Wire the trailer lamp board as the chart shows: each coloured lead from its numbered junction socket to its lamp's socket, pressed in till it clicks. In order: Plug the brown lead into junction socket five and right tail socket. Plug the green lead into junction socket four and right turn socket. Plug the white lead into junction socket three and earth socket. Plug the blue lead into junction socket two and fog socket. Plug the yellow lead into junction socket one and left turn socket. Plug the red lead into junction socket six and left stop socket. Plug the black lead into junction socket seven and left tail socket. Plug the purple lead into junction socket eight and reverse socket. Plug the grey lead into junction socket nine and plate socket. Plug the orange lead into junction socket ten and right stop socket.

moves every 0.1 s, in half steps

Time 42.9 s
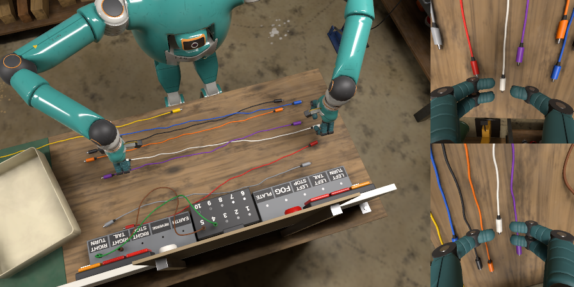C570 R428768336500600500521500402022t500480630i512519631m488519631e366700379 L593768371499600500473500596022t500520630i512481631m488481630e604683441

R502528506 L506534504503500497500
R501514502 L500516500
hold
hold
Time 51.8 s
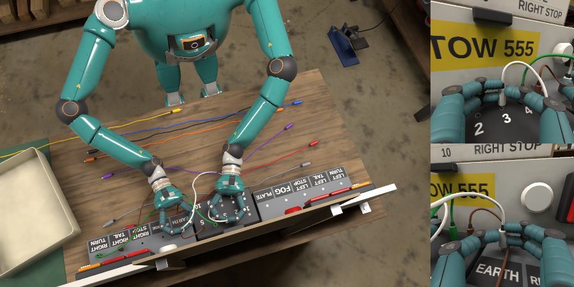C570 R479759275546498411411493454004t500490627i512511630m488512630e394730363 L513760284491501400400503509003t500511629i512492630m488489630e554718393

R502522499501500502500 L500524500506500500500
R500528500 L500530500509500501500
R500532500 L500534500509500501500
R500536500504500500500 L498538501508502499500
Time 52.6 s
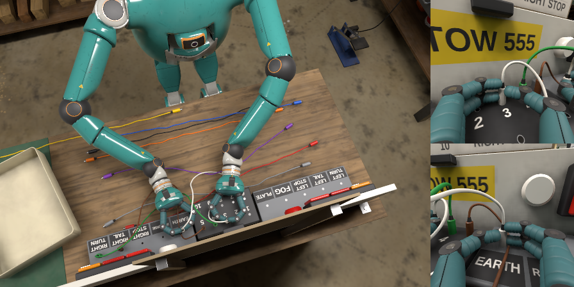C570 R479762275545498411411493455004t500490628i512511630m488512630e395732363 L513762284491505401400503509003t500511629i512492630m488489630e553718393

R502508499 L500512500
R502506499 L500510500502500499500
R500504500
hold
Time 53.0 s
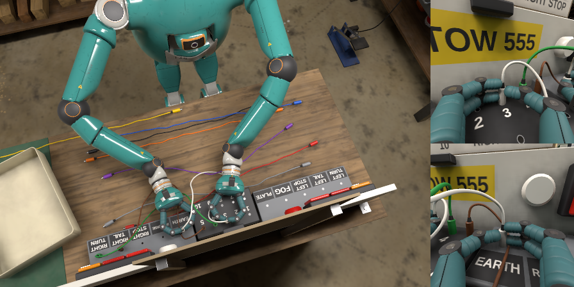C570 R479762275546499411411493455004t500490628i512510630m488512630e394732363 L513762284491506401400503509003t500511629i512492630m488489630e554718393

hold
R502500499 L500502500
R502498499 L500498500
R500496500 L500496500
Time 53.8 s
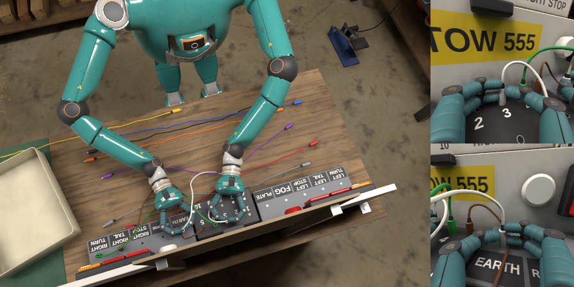C570 R479762275546500411411493454004t500489628i512510630m488512630e394731363 L513762284491506401400503509003t500511629i512492630m488489630e554717393

Rt500496500i500504499m500502499 Lt500503500i500495500m500497499
Rt500492502i500507501m500505500 L500502500t500507500i500491501m500494500
R500502500t500492502i500507501m500506500 Lt500508501i500490501m500494500
Rt500494502m500505501 L500504500t500507501i500494501m500495501
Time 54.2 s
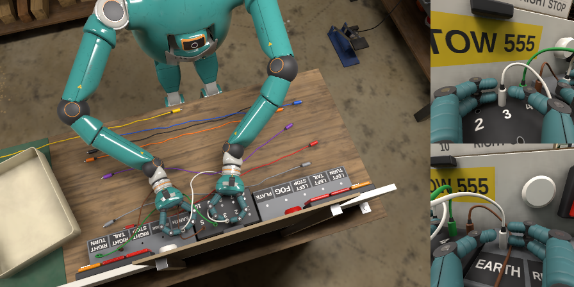C570 R480761275546499411411493454016t500483629i512516630m488516630e394731363 L513762284491506401400503509015t500517629i512485630m488484630e554717393

Rt500498500i500502500m500502500 Lt500502500m500498500
hold
R498504501t500501500 L500504500t500499500
R498506501 L500506500t500499500
hold
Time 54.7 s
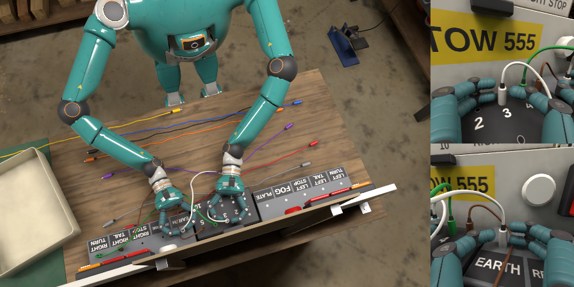C570 R479762275546499411411493454019t500481629i512518630m488518630e394731363 L513762284491506401400503509019t500519629i512483631m488482630e554717393

Rm500500501
hold
hold
R493504511t500498500i500501500m500502500 L500502513t500502500i500498500m500499500
R487504524 L503502526
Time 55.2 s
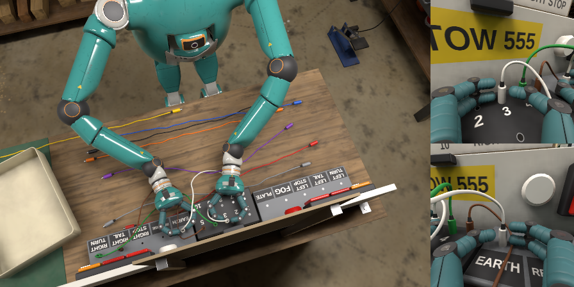C570 R479762276546499411411493455019t500481630i512518630m488518631e394731364 L513763285491507401400503509019t500519629i512482631m488482630e554717393

R480496537501496502500i500501500m500502500 L507494542500504500500i500499500m500499500
R471484549503488503500 L511478552502512499500
R465460549507476506500 L519454553504526500500
R462440546511464513500m500500499 L530434551509538501500
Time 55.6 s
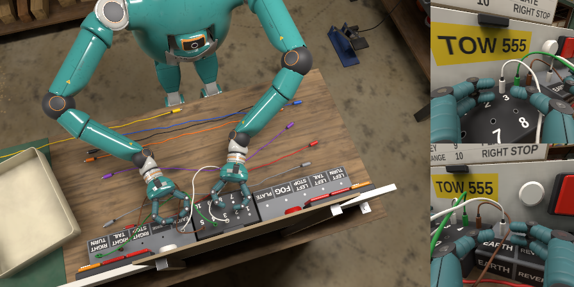C570 R474760284551502414414493449022t500480630i512519630m488520631e382725367 L514760293485508401401503516022t500520629i512481631m488481630e566709397

R461436544515460518500 L537432553511542496500
R462446546515462522500m500499500 L537442553514538491500
R460456547514464527500 L540452556518532485500
R458464548514464531500 L542458561518530480500
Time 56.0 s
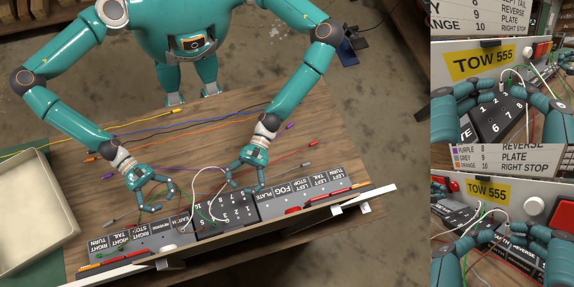C570 R465747295572521434436487425022t500480629i512519630m488519631e367707376 L523746307457520412411505544022t500520629i512481631m488481630e585695410

R455472551512466532500 L544466567520526478500
R452476556513468534500 L549470574520524473500
R446482563511468536500 L550478582522524468500
R443492566512468538500 L554488589524524466500
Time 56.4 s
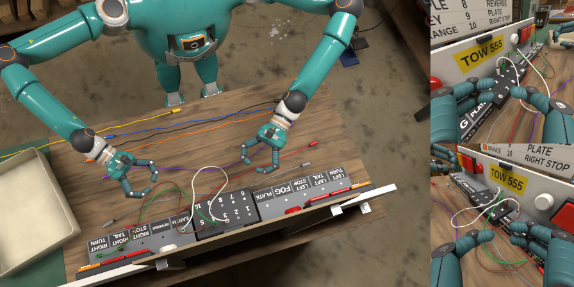C570 R455742308577545455459481411022t500480630i512519630m488519631e359697386 L532740323448541425422513561022t500520629i512481631m488481630e596684426

R440502569513468540500 L560498593525524465500
R440508569512470538500 L563506594525524465500
R440516569512474538500 L565516595525524465500
R444522568510478539500 L563524594525524465500
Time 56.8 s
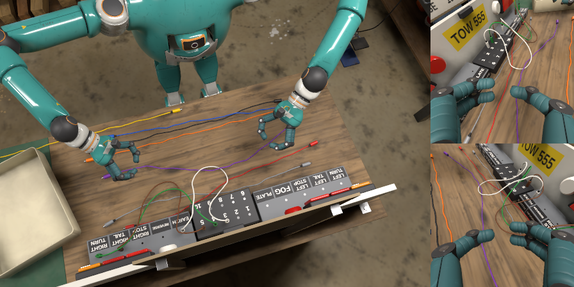C570 R441745324568569476485481403022t500480630i512519630m488519631e354691395 L545742344451566443438519576022t500520629i512481631m488481630e603680442

R447526564510482539500 L560528593526524467500
R446530563511484541500 L560532593529524468500
R448532560511484541500 L560538593529522468500
R451534559508486540500 L558540594529520468500
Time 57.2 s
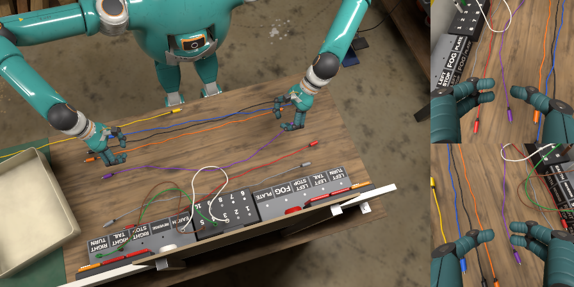C570 R431751336550586488500485401022t500480630i512519630m488519631e352689399 L556748362459583463454516587022t500520629i512481631m488481630e606680452

R452536560508486540500 L557544592528520466500
R452538560508488540500 L554544589528518466500e503496520
R454538560507488542500 L553548585527516464500e501494515
R458538554506488540500 L549548576525514463500
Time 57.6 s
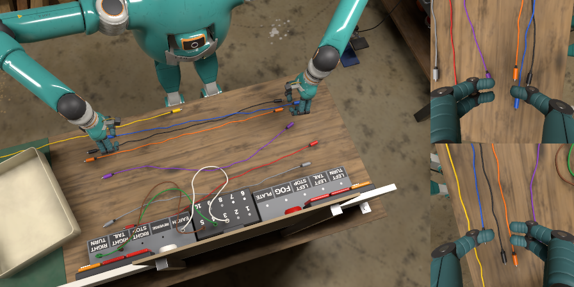C570 R418760351520598497515494401022t500480630i512519630m488519631e351688401 L570759385481597488471506596022t500520629i512481631m488481630e608680458

R467540544505490532500 L542550561520510467500
R476540534503494525500 L532548546516508473500
R486538520502496516500 L519544527509504484500
R495534508 L506536511504502494500
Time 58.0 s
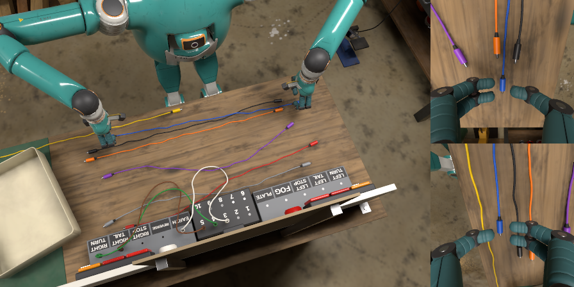C570 R412769359501600500520500402022t500480630i512519630m488519631e352690399 L577769395499600499477500597022t500520629i512481631m488481630e608681458

R498520501 L501520502
hold
hold
hold
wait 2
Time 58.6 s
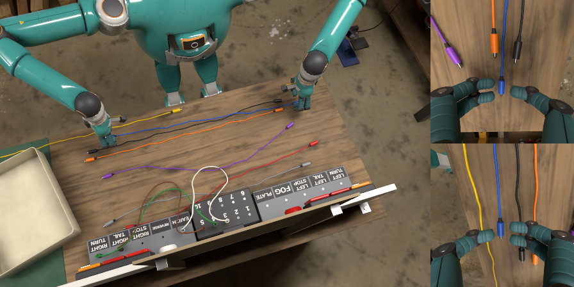C570 R412771359500600500520500402022t500480630i512519630m488519631e352691399 L578771396499600500478500597022t500520629i512481631m488481630e608682457

R502496499 L499498498
hold
L500498500
hold
hold
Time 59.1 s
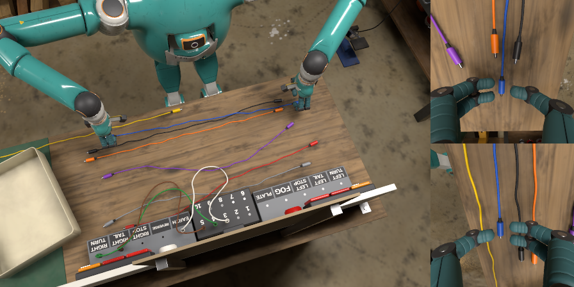C570 R412771359500600500520500402022t500480630i512519630m488519631e352691398 L578771396499600500478500597022t500520629i512481631m488481630e608682457

R500520500500502500500t500503500i500498500m500498500 L502514499499498498500t500497500i500502500m500502500
R500538500498504501500t500502499i500498499m500498499 L502526499499496498500t500497499i500502499
R498540501t500502500i500498500m500498500 L502530499t500498500i500502500
R498528501500502500500t500503499i500498499m500497499 L500524500500498500500t500497499i500502499m500502499
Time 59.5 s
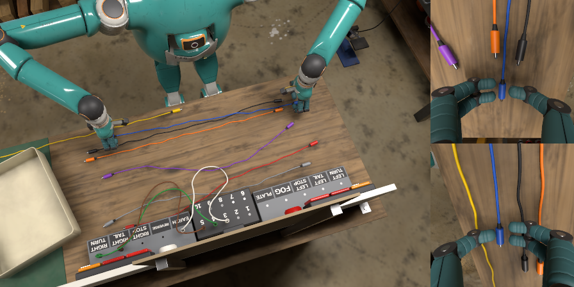C570 R412777359500600500519500402018t500482629i512517630m488517631e353692397 L578776395500600500476500597018t500518629i512483630m488483630e608683455

R500518500t500501500i500499500m500499500 L500520500t500501500i500500501m500500501
R500512500t500501499i500498500m500498499 L500514500t500498499i500502499m500502499
R500512500t500504498i500496499m500496499 L500508500t500498501i500503501m500503501
Rt500507497i500494498m500494498 L499504498t500496501i500505500m500505500
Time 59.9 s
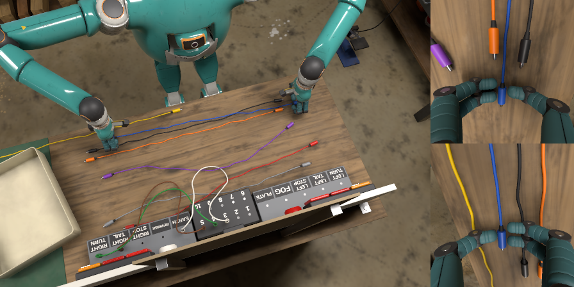C570 R412779358500600499518499402011t500485627i512514628m488514629e353693396 L578779396500600500476500597013t500516629i512485630m488485631e608684453

Rt500507497i500494498m500494498 Lt500496501
Rt500506498i500495499m500494499 Lt500496500i500505500m500505500
Lt500502500i500505500m500500499
Ri500495499 Li500505500
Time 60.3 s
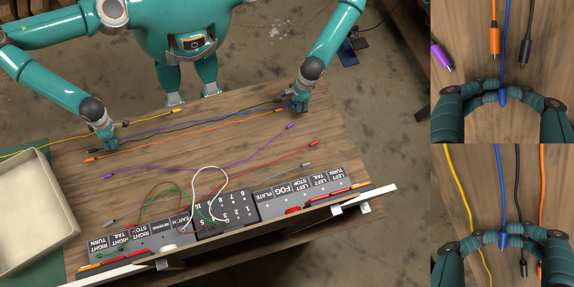C570 R412779358500600499518499402007t500488626i512512628m488512628e353693396 L578779395500600500476500597009t500515630i512490631m488488631e608684453

Rt500505498m500494499 Lt500498499i500501499m500503499
Ri500494499 Lt500493497i500503498m500506498
Lt500489494i500505496m500508496
Rt500506498m500493499 Lt500490494i500506496m500508496
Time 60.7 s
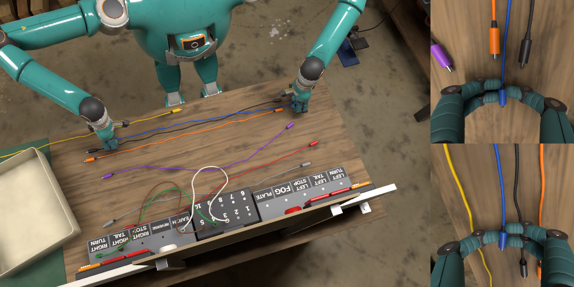C570 R412779358500600499518498402006t500488627i512512628m488512628e353693396 L578779395500600500476500597006t500513629i512491630m488489630e608684453

R498506507t500508496i500493497m500491497 L500496500t500489493i500508495m500510495
R498492507t500514492i500488494m500487494 L500482500t500483489i500513492m500515492e498492505
R500474504502500499500t500515490i500486493m500485492 L499466498t500482488i500515491m500516491e499486513
R508454493501502487500t500516490i500485493m500484492 L500454494497498503500t500482487m500517490e499486520
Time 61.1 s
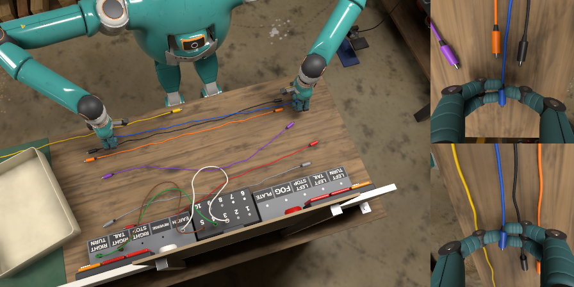C570 R413775359502600500518499402005t500489627i512511629m488512629e353692397 L578774395500600499475500597003t500511629i512492630m488489630e608682455

R519446487503504473500 L499452485493496509500t500481487i500515491
R534446477504506460500 L498452471487492518500
R552446468505508449500t500517489i500485492m500483491 L495456457483490523500m500517490
R565448457501514444500 L496460448480488527500
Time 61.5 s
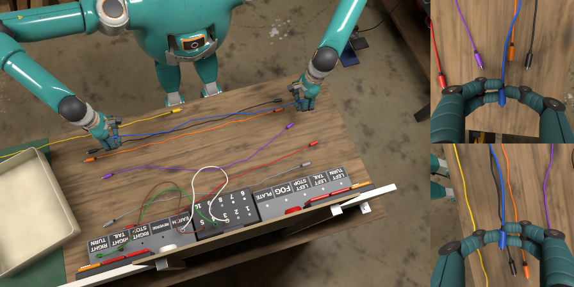C570 R422763353533594501512497401004t500489628i512510630m488511630e351689402 L577764388487598489469507595003t500511629i512492630m488489630e608681460

R572452448499518445500 L494462444477486525500
R578456439495522446500 L494460443476484526500
R580460434494526449500 L492462439474484527500
R583466431495532451500 L493462436473484525500
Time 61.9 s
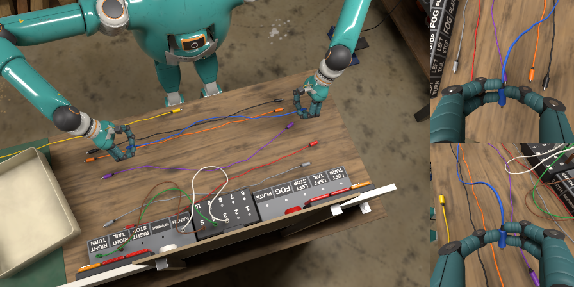C570 R440753339565575489492493401004t500489628i512510630m488511630e352690400 L575755374471590469456516588003t500511629i512492630m488489630e609683463

R585472430495534453500e518512463 L492464437472484523500
R588474433496536455500 L490464438473482525500
R588474438498536454500 L490468438473480525500
R588478444500536453500 L489470436472480523500
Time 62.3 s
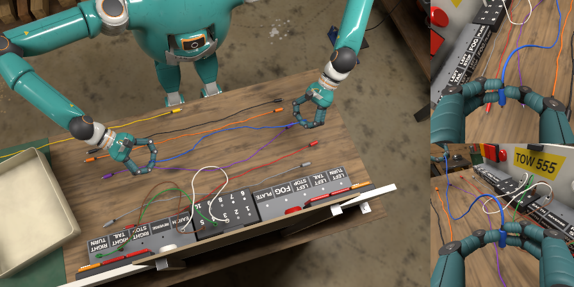C570 R458746324581549469465499406004t500489628i512510630m488511631e356694391 L573747360462576447441524577003t500511629i512492630m488489630e609684462

R589478446500536453500 L488472434472478523500e498502484
R592474449500534453500 L490474431472476523500e496498478
R592474449500534455500 L491476429472476523500
R593474446499534458500 L487478426471476526500
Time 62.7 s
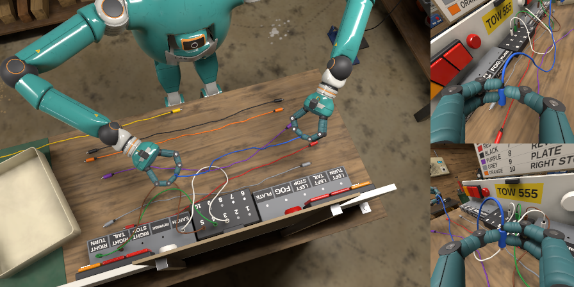C570 R478740312582522448444514418004t500489628i512510630m488511631e365702379 L570741344462556427424526560003t500511629i512492630m488489630e609684457

R596476443497534463500 L489484423469474526500
R599482438494538472500 L487488418468472529500
R598490436492540484500 L485492418468472529500
R599498438490544495500t500518488i500484491 L482500422469470526500
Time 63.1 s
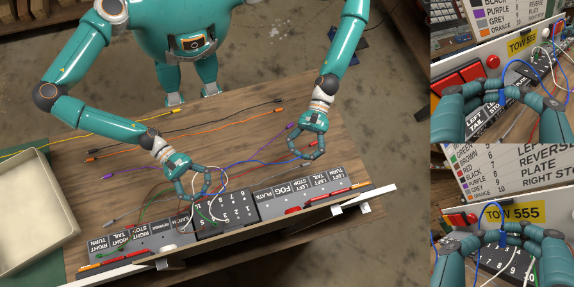C570 R498736297567506426427522436004t500489628i512510630m488511631e387709364 L568738326469530410410520537003t500511629i512492630m488489630e607689446

R596506441489548506500 L482506423469470526500
R588514450490550514500 L482516430470470524500
R580520457490552519500 L482526434475468520500
R565528469492554520500 L483530442480466514500
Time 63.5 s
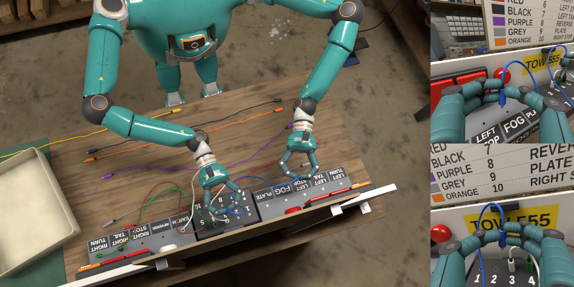C570 R513739287539505408408511462004t500489628i512510630m488511631e420713356 L565740313485510402402511516003t500511629i512492630m488489630e601697429

R551536481494554519500 L483538449483468511500
R538542494494546517500 L484544461488470507500
R530546500495538515500 L486544473493474505500
R520544501495530510500t500518487i500484490m500482489 L489536483497480503500
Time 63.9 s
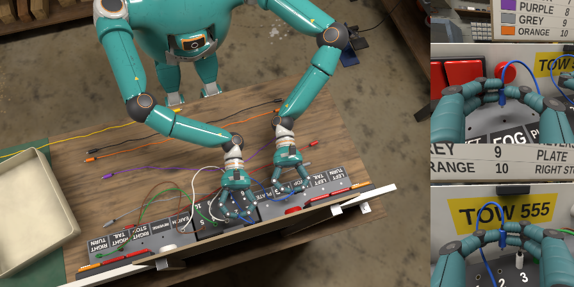C570 R520749284502504400400497498004t500489628i512510630m488511631e449721362 L562750303508500400401505492003t500511629i512492630m488489630e591707415

R513540501494520507500 L493532488496488501500
R507536502497510503500 L496532495498494501500
R503532501 L497534499
R500518500 L500518500
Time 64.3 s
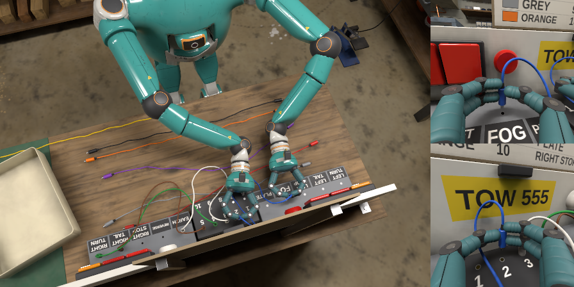C570 R521756285495502400400495505004t500489628i512510630m488511631e459728368 L562756302513499401401505487003t500511629i512492630m488489630e588713411

R502508499
hold
L500500500
hold
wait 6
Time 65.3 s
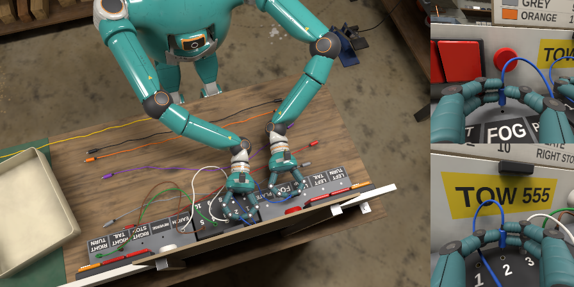C570 R522756284495502400400495505004t500489628i512510630m488511631e459729369 L562757302512499401401505487003t500511629i512492630m488489630e588714411

R500504506497500503500 L500508496
R500510511496498506500 L499514492497500499500
R501514508 L500516494
R499512503 L501514497
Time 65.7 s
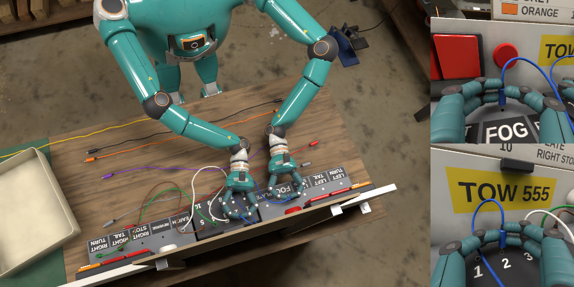C570 R522758286496500400400493504004t500489628i512510630m488511631e459730369 L562759301512498401401505487003t500511629i512492630m488489630e586716410

R501516502 L500516500
R500520500 L498520501
R500522500504500500500 L500524500503500501500
R501528502509500501500 L500530500506500500500
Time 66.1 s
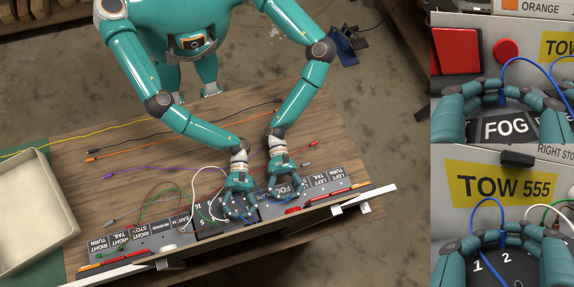C570 R521760286496501400400493504004t500489629i512510630m488511631e460732370 L562761301513497401401505487003t500511629i512492630m488489630e586718410

R501532502509500501500 L500536500
R503534501508500499500 L500538500
R503528501 L501536502505500502500
L500530500
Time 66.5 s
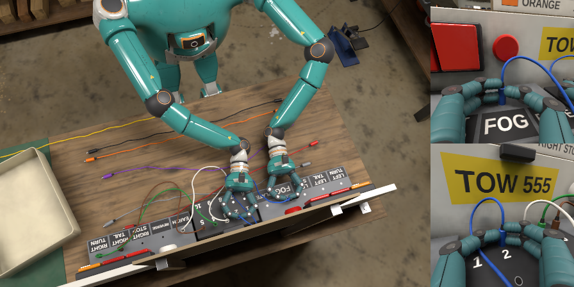C570 R521762286495503400400493504004t500489629i512510630m488511631e460732370 L561762301513498401401505487003t500511629i512492630m488489631e585719409

R502520499 L500522500
R502512499 L500516500
R502510499503500501500 L500512500
R502506499 L500510500
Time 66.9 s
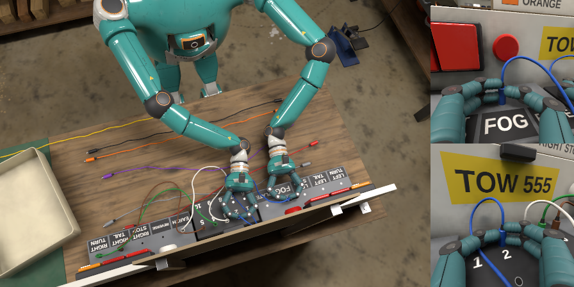C570 R521762286495504400400493504004t500489629i512510630m488511631e460732370 L561762301513499401401505487003t500511629i512492630m488489631e586718410

hold
hold
hold
R500500500 L500504500
R501496502 L500498500
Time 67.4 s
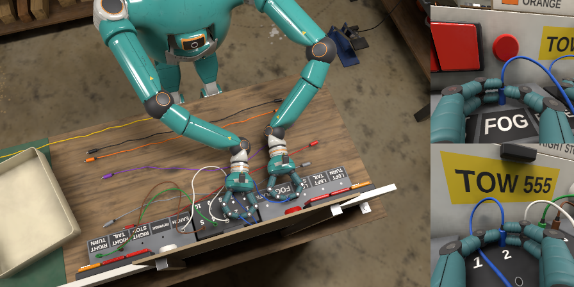C570 R522762286495504400400493504004t500489629i512510630m488511631e459731369 L561762301513500401401505487003t500511629i512492630m488489631e586718410

L500498500500500500500
hold
L500498500
R500496500
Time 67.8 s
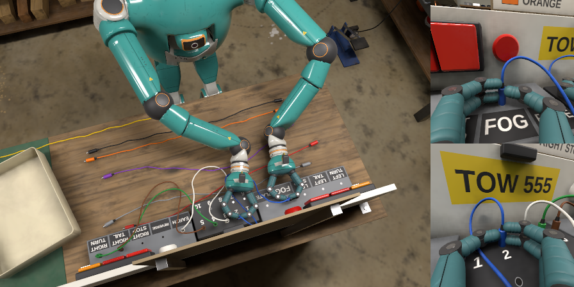C570 R522762286495505400400492504004t500489629i512510630m488511631e459731369 L561762301513500401401505487003t500511629i512492630m488489631e586718410

hold
hold
R501498502 L500500500t500481486i500516490m500518489
R501500502t500513491i500490494m500487492 L500502500t500487490i500510493m500513492
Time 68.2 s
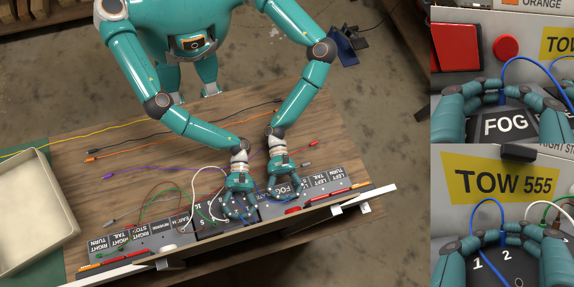C570 R522762286495504400400492504004t500489629i512509630m488511631e459731369 L561762301513500401401505487003t500511629i512492630m488489631e586718410

Rt500502497i500500498m500498496 Lt500498497i500500498m500502497
Rt500494501i500507500m500505499 Lt500506501i500492501m500495500
Rt500492501i500508500m500506499 Lt500508501i500491501m500493500
Rt500492501i500507501m500506500 Lt500507501i500491501m500494500
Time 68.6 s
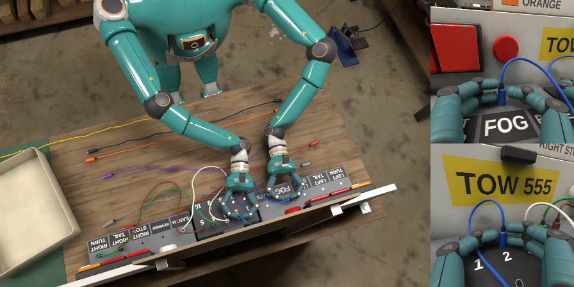C570 R522761286496504400400493504013t500485629i512515630m488515630e459731369 L561762301513499401401505487013t500516629i512486630m488485630e586718410

Rt500496501i500503501m500503500 Li500496500
Rt500499500m500501500 Lt500501500i500499500m500499500
R500506500t500501500 L500504500t500499500
R498508501m500499500 L501506502m500501500
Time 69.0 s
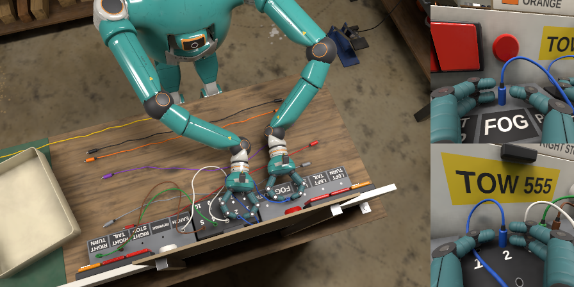C570 R522762286495504400400492504020t500481629i512518631m488518630e459731369 L561762301513500401401505487020t500519630i512482630m488482630e586718410

hold
hold
hold
R501502515t500498500i500501500m500502500 L499502513t500502500i500498500m500498500
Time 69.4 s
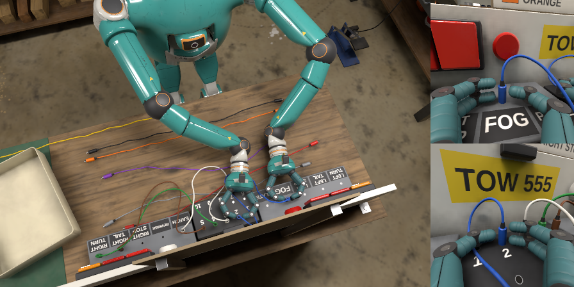C570 R522762286495505400400492504019t500482629i512518631m488517630e459732369 L562763301513500401401505487018t500518630i512483631m488483630e586718410

R502502527500498500500 L496502529500502500500
R499494537499494498500 L494494547500506500500i500499500
R497482537499490496500 L490480559501512504500
R491466527498476494500 L481454569501526508500e554450555
